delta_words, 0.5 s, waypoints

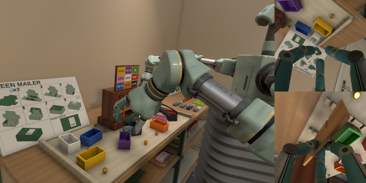R 74 306 1228, -16 97 -21, 82 1 -57, 2, tips 0 -12 147, 5 5 146, -6 5 145. L -18 216 475, -46 77 43, 27 59 -76, 24, tips 0 20 147, 17 -10 147, -17 -10 147. Base. Camera 456, 2 24 97, 100 -9 0

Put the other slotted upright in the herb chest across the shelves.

R right 47 up 98 near 139 tipaway 9 ccw 31 tipleft 9 open 2t500516491i484489488m517490488 L right 0 close 1t500500499m500500500 B500500500
